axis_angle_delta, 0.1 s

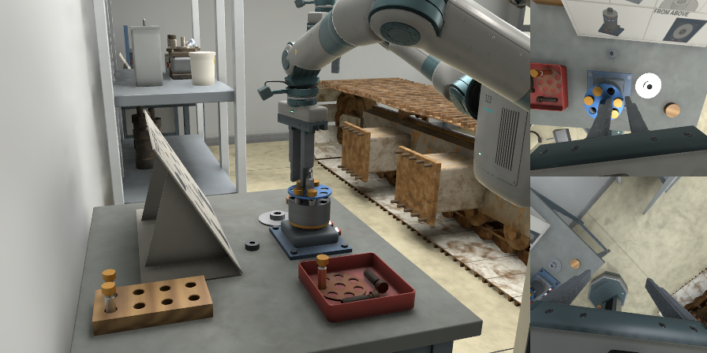R 441 -459 332, 0 0 -100, -64 -77 0, 128. L 566 -8 140, 0 0 -100, 43 -90 0, 31. Base. Camera 703 1032 470, -5 -95 -30, -100 6 -1

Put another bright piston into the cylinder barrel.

right position: 0.0 0.1 0.0
left position: -0.1 0.1 2.6; rotation: 0.11 0.13 -0.99 0.5; gripper: 3.6
base: 0.0 0.0 0.0
